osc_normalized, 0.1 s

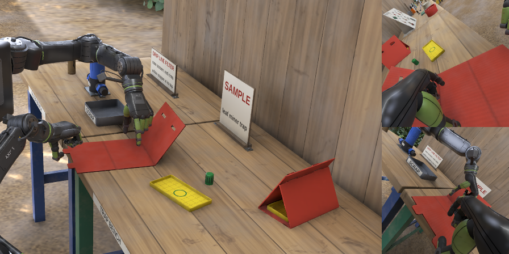R 325 68 44, 15 38 -91, 31 86 41, 29, tips 16 16 107, 16 78 107, 6 44 74, -10 40 66, -22 39 60. L 459 228 51, -7 -7 -100, -72 69 0, 57, tips 15 2 124, 15 -96 125, 6 -44 74, -10 -40 66, -21 -39 59. Base. Camera 1054 -1340 823, -23 89 -40, 96 28 7

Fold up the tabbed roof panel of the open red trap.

[0.000, 0.000, 0.000, 0.000, 0.000, 0.000, 0.39, 0.000, 0.000, 0.000, 0.000, 0.000, 0.000, 0.000, 0.000, 0.000, 0.000, 0.000, 0.000, 0.000, 0.000, 0.000, 0.000, -0.001, -0.004, 0.000, 0.000, 0.000, -0.19, 0.000, 0.000, 0.000, 0.000, 0.000, 0.000, 0.000, 0.000, 0.000, 0.000, 0.000, 0.000, 0.000, 0.000, 0.000, 0.000, 0.000, 0.000]
